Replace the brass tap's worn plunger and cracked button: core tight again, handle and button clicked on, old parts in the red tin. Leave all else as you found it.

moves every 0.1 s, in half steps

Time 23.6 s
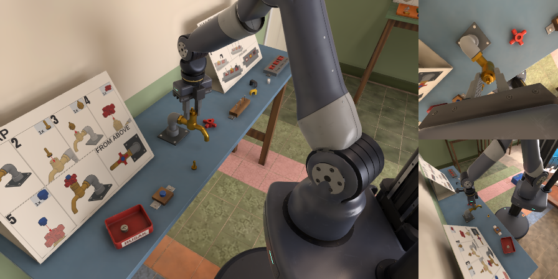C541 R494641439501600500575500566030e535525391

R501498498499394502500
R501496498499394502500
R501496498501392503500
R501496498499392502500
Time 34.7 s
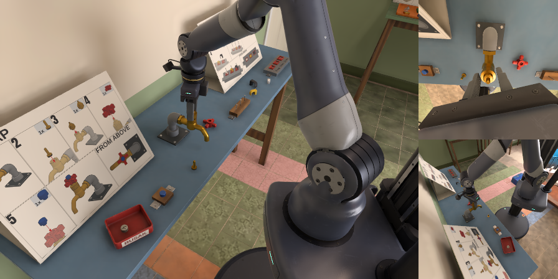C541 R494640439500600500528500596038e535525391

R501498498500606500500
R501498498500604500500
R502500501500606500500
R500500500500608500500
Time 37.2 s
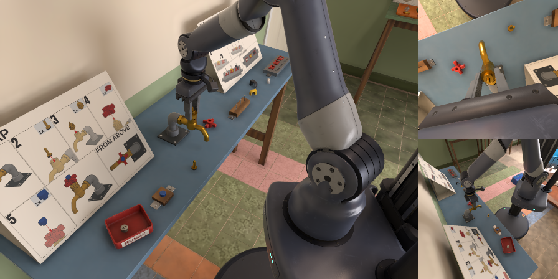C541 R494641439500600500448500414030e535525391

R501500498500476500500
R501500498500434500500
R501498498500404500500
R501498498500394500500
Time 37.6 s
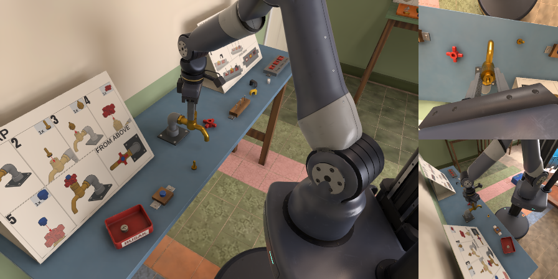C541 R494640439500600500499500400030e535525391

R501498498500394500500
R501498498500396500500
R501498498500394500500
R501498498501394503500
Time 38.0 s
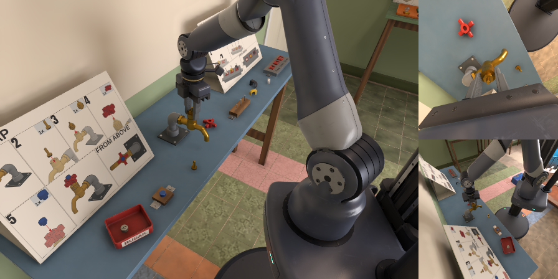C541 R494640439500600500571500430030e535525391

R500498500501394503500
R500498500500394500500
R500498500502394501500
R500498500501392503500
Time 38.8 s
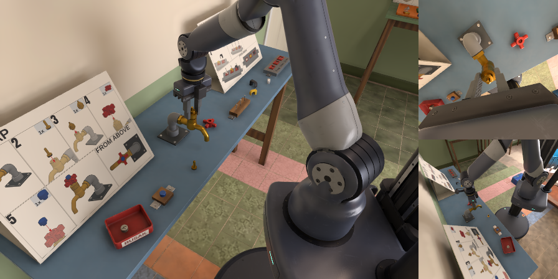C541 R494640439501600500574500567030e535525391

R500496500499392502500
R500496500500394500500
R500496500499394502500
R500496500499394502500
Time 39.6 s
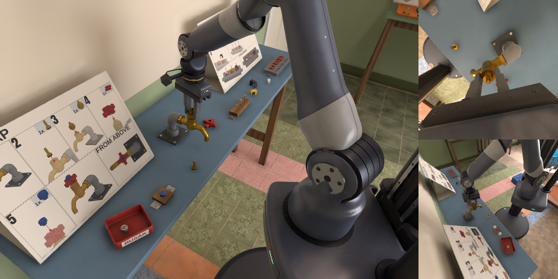C541 R494640439500600500422500563030e535525391

R501496498502394501500
R501496498501394503500
R501496498499394502500
R501496498500396500500
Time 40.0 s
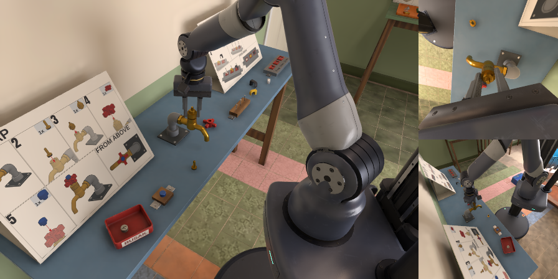C541 R494640439501600500401501488030e535525391

R501496498499416502500
R501496498499462502500
hold
hold
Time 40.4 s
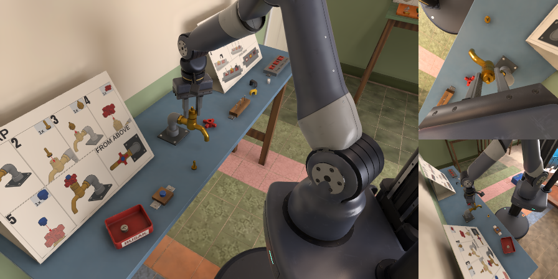C541 R494640439500600500408500462030e535525391

R501496498499500502510
R501496498499500502508
hold
R503498499500500500500
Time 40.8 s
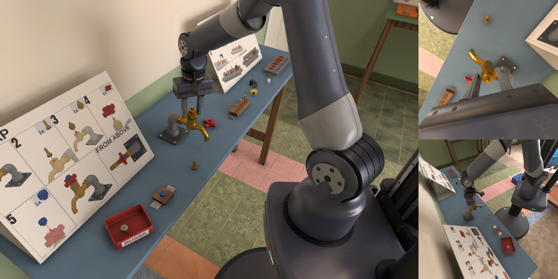C541 R494640439500600500408500462038e535525391

R501500498500506500500
R501500498500544500500
R500500500500584500500
R502498501500602500500
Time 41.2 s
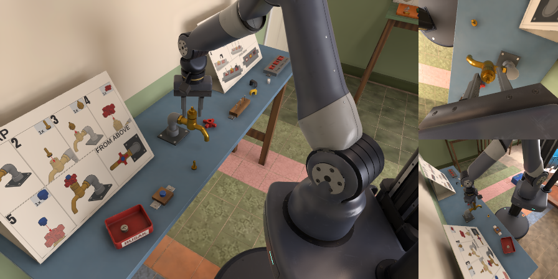C541 R494640439500600500400500503038e535525391

R503500499500606500500
R501500498500608500500
R501500498500606500500
R500498500498606499500
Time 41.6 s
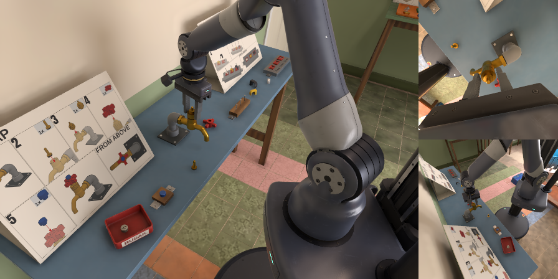C541 R494640439500600500434500575038e535525391

R500498500498604499500
R500500500500606500500
R501500498500606500500
R503500499500604500500
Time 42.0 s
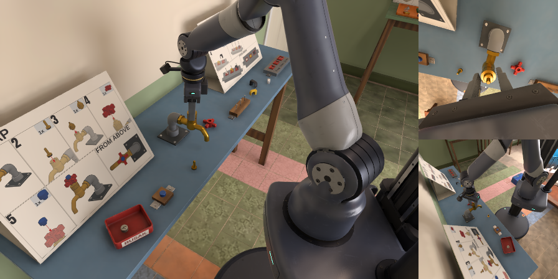C541 R494640439500600500498500600038e535525391

R503498499500606500500
R501498498500608500500
R501500498500606500500
R500500500500604500500
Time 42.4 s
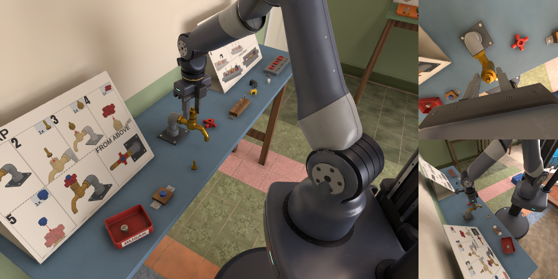C541 R494640439501600500577499563038e535525391

R500500500499606502500
R500500500499606502500
R503498499498606499500
R503498499498606499500
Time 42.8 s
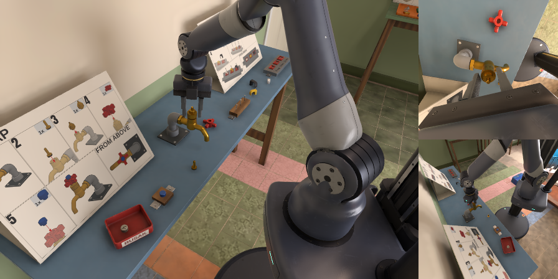C541 R494640439500600499599500488038e535525391

R500500500500606500500
R500500500500606500500
R501500498500606500500
R501500498500606500500
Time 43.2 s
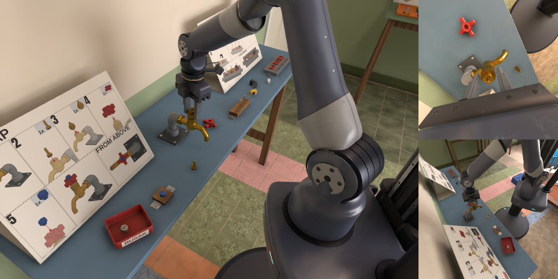C541 R494640439500600500567500426038e535525391

R500498500500606500500
R502498501500606500500
R503500499500606500500
R501500498500606500500
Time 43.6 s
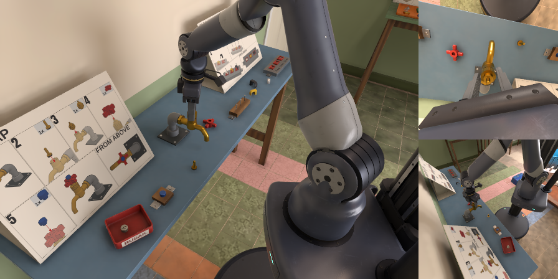C541 R494640439500600500483500401038e535525391

R501500498500598500500
R500498500500562500500
R500498500500522500500
hold
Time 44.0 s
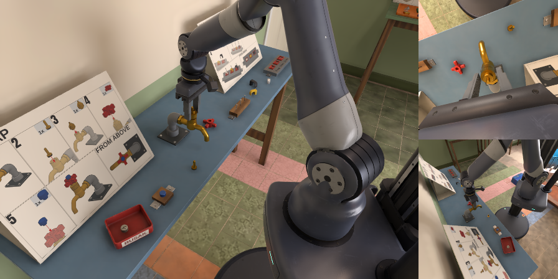C541 R494640439500600500448500415038e535525391

R503500499500500500462
hold
hold
hold
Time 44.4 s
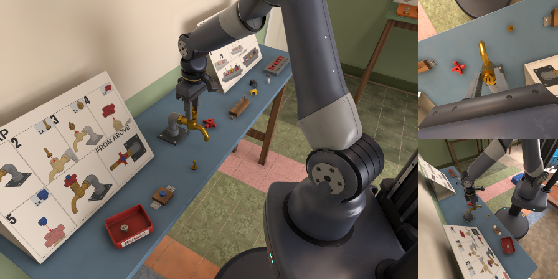C541 R494640439500600500448500415030e535525391

R501498498500492500500
R501498498500454500500
R501498498500414500500
R501498498500398500500
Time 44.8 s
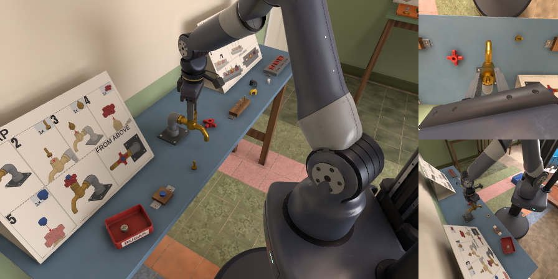C541 R494640439500600500479500402030e535525391

R501498498500394500500
R501498498500394500500
R501498498500394500500
R501498498502392501500
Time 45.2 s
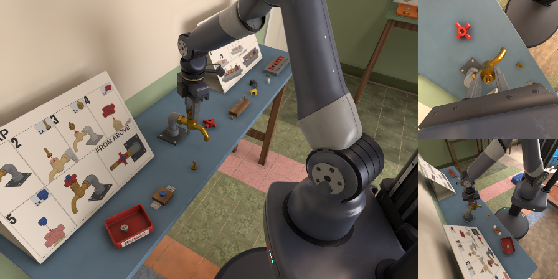C541 R494640439500600500564500423030e535525391

R501498498501394503500
R501496498499394502500
R501496498500396500500
R501496498501394503500
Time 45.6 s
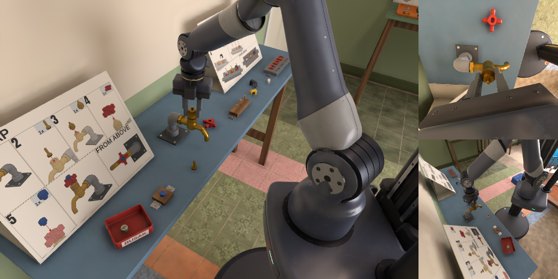C541 R494640439501600500600499493030e535525391

R501496498499394502500
R501496498500394500500
R501496498501394503500
R501496498499394502500
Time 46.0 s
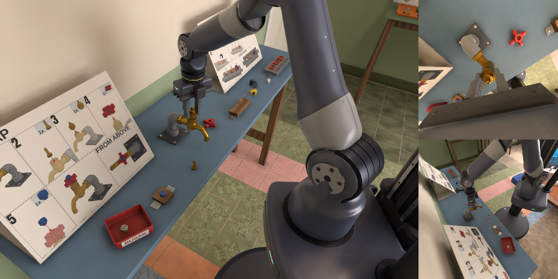C541 R494640439500600500574500567030e535525391

R501496498500394500500
R501496498500392500500
R501496498500392500500
R501496498500394500500
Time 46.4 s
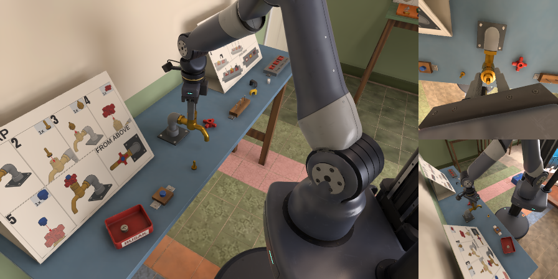C541 R494640439501600500502500600030e535525391

R501496498500394500500
R501496498500394500500
R501496498499392502500
R501494498499394502500
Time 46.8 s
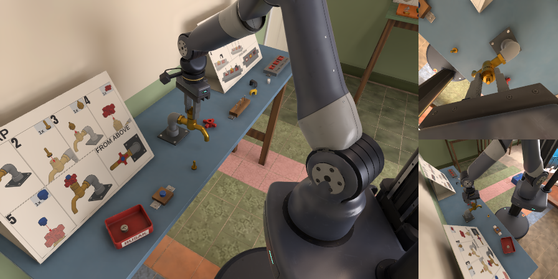C541 R494640439500600500437500578030e535525391

R501494498502394501500
R501494498502394501500
R501494498499394502500
R501494498499394502500
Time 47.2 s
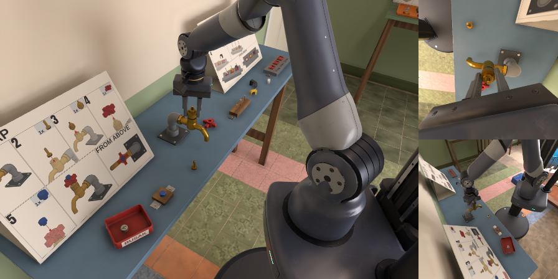C541 R494640439500600500400500507030e535525391

R500494500501402503500
R501494498499438502500
hold
hold
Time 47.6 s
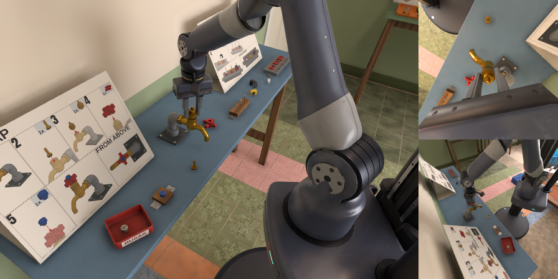C541 R494640439500600500408500461030e535525391

hold
R501494498499500502510
R501494498499500502508
hold
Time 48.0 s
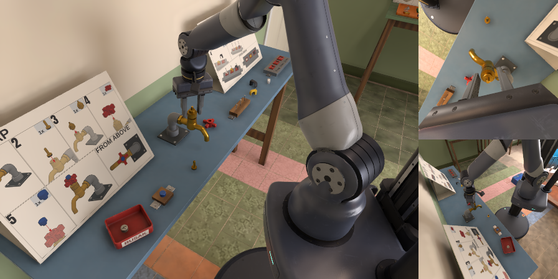C541 R494639439500600500408500461038e535524390

R502500501500500500500
R502502501500524500500
R501502498500568500500
R501500498500596500500
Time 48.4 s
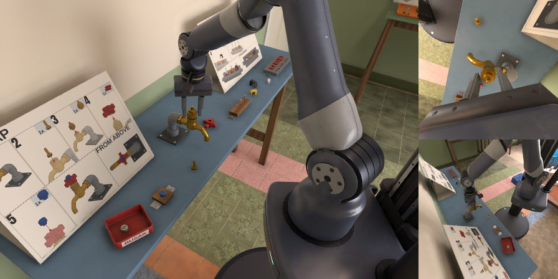C541 R494640439500600500401500484038e535525391

R501498498500604500500
R501498498500606500500
R501500498498608499500
R502500501498608499500
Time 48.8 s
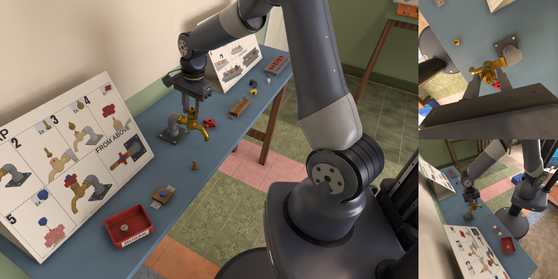C541 R494639439500600500420500560038e535525391

R502500501500606500500
R501500498500606500500
R501498498500606500500
R500498500500606500500
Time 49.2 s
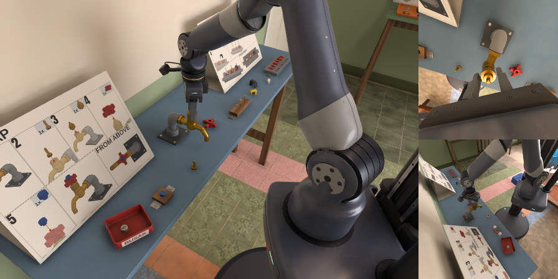C541 R494639439500600500498500600038e535525391

R500500500500606500500
R501500498498606499500
R501500498498606499500
R502500501500606500500
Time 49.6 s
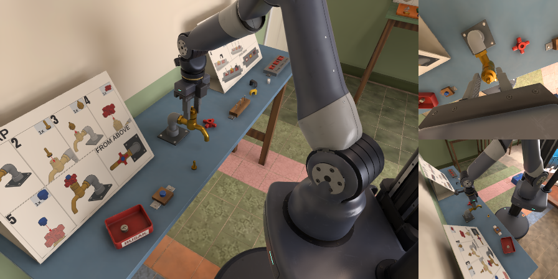C541 R494640439501600500564500577038e535525391

R502498501500606500500
R501498498500606500500
R501498498500606500500
R500500500500604500500
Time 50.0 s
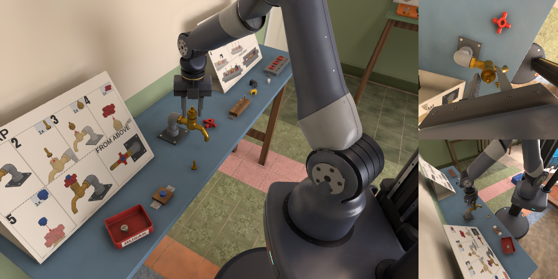C541 R494640439501600500600499507038e535525391

R500500500500606500500
R501500498500606500500
R501498498500604500500
R500498500500606500500
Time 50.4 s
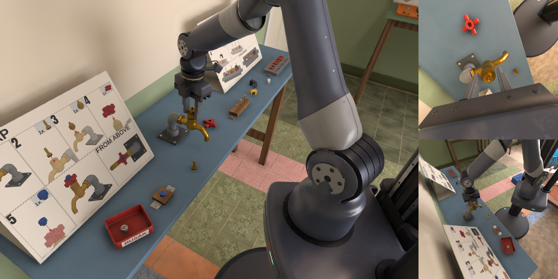C541 R494640439500600500567499426038e535525391

R502500501500606500500
R503500499500606500500
R501500498500604500500
R500498500500606500500
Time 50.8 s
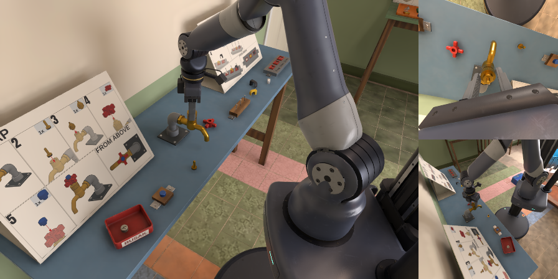C541 R494640439500600500503500400038e535525391

R500500500500606500500
R503500499500584500500
R503500499500540500500
hold
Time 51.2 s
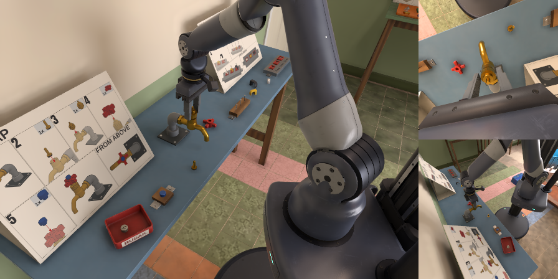C541 R494640439500600500448500415038e535525391

hold
R501498498500498500462
hold
R501498498500500500500
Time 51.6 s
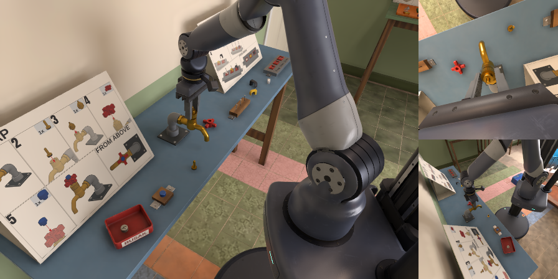C541 R494640439500600500448500414030e535525391

hold
R501500498500476500500
R501498498500434500500
R501498498500406500500
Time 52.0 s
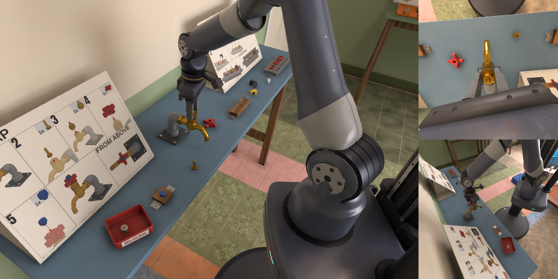C541 R494640439500600500478500402030e535525391

R501498498502398501500
R501498498502396501500
R501498498502394501500
R501498498502394501500
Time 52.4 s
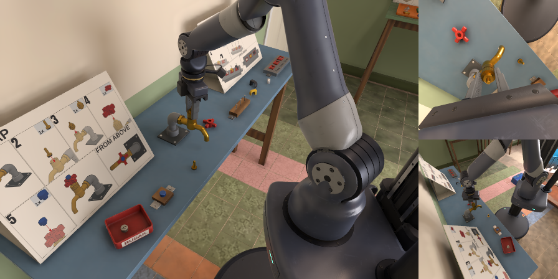C541 R494640439500600500554499416030e535525391

R501498498502396501500
R501498498502396501500
R501498498501398503500
R501496498501396503500
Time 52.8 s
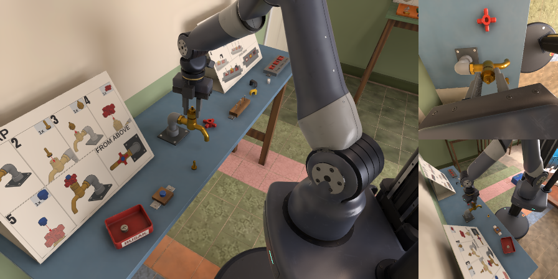C541 R494640439501600500598499479030e535525391

R501496498501396503500
R501496498501396503500
R501496498501394503500
R501496498499398502500
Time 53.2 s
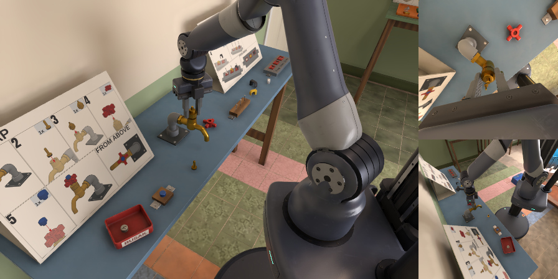C541 R494640439501600500584499555030e535525391

R501496498499396502500
R501496498499396502500
R501496498499396502500
R501496498499396502500
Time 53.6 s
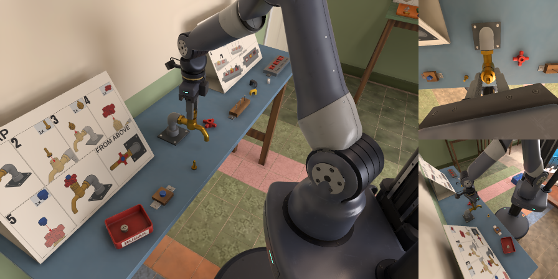C541 R494640439501600500520500598030e535525391

R501496498499396502500
R501496498499396502500
R501494498499396502500
R501494498499420502500
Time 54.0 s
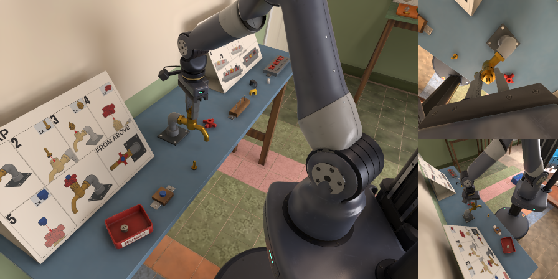C541 R494639439500600500446500584030e535525391

R500496500500464500500
hold
hold
hold
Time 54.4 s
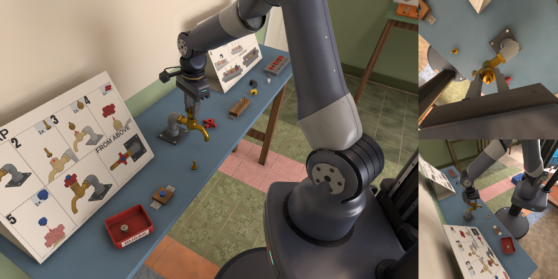C541 R494639439501600500439500579030e535525391

R501486498
R503470499500506500500
R508456501500524500500
R517450505500540500500
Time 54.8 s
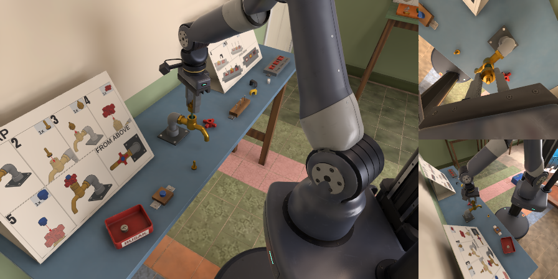C541 R495632439500600500449500586030e537522388

R539464515500554500500
R564486523500562500500
R583498531500564500500
R592504534500566500500
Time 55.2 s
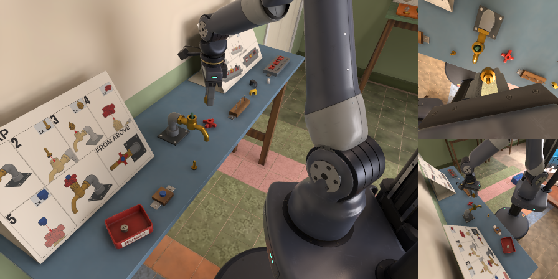C541 R509629445500600500493500600030e545519388

R585522531500566500500
R568544524500564500500
R545572516501560498500
R522592509501552498500
